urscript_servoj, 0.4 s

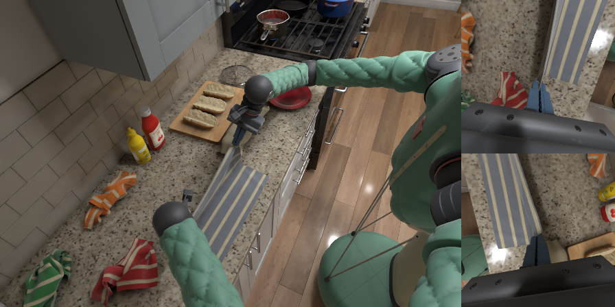R joints 61 27 -57 120 -120 97 172, 686 39 599, 31 31 -90, 95 -14 28, 2. L joints 116 71 -120 114 95 -62 -59, 728 410 588, 25 -21 -95, -95 14 -28, 2. Torso joints 716. Base. Camera 411 681 1366, 27 -58 -76, -94 -33 -8
servoj([1.0625, 0.4767, -0.9890, 2.1030, -2.1018, 1.6865, 3.0099]) # right
rq_move(251) # right
servoj([2.0207, 1.2355, -2.0956, 1.9864, 1.6546, -1.0908, -1.0345]) # left
rq_move(251) # left
set_torso([0.716])
set_base([0.000, 0.000, 0.0000])

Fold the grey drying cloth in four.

servoj([1.0643, 0.4817, -0.9944, 2.1059, -2.1030, 1.6745, 2.9706]) # right
rq_move(255) # right
servoj([2.0202, 1.2357, -2.0957, 1.9864, 1.6541, -1.0896, -1.0348]) # left
rq_move(255) # left
set_base([0.000, 0.000, -0.0001])
